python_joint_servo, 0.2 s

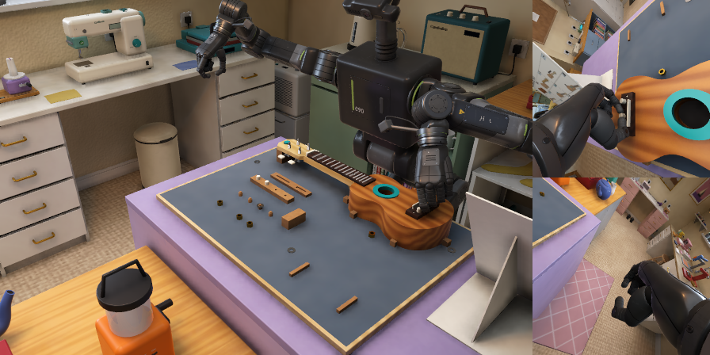R joints 121 81 -73 114 -91 92 -148, 424 -386 181, 0 0 -100, 100 0 0, 10, tips 18 29 107, 18 65 107, 6 44 74, -10 40 66, -22 39 59. L joints 108 81 -77 126 65 -106 62, 403 420 81, -15 18 -97, -86 -51 3, 2, tips 17 -34 106, 19 -56 108, 6 -45 63, -10 -43 56, -22 -42 51. Torso joints 167. Base. Camera 1245 870 686, -55 -66 -51, -77 64 -1
right.servo_j([2.120, 1.421, -1.278, 1.988, -1.596, 1.605, -2.585])
right.gripper.move(0.010)
right.move_thumb(0.018, 0.029, 0.107)
right.move_index(0.018, 0.065, 0.107)
right.move_middle(0.006, 0.044, 0.074)
right.move_ring(-0.010, 0.040, 0.066)
right.move_little(-0.022, 0.039, 0.059)
left.servo_j([1.886, 1.413, -1.350, 2.196, 1.129, -1.842, 1.081])
left.gripper.move(0.002)
left.move_thumb(0.017, -0.034, 0.106)
left.move_index(0.019, -0.056, 0.108)
left.move_middle(0.006, -0.045, 0.063)
left.move_ring(-0.010, -0.043, 0.056)
left.move_little(-0.022, -0.042, 0.051)
torso.move(0.167)
base.move(0.000, 0.000, 0.000)

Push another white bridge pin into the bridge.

right.gripper.move(0.011)
right.move_thumb(0.018, 0.029, 0.106)
right.move_index(0.017, 0.065, 0.107)
right.move_middle(0.006, 0.044, 0.073)
right.move_little(-0.021, 0.039, 0.059)
left.servo_j([1.884, 1.414, -1.352, 2.196, 1.129, -1.841, 1.080])
left.gripper.move(0.006)
left.move_thumb(0.017, -0.030, 0.107)
left.move_index(0.018, -0.059, 0.108)
left.move_ring(-0.011, -0.043, 0.055)
left.move_little(-0.021, -0.042, 0.051)
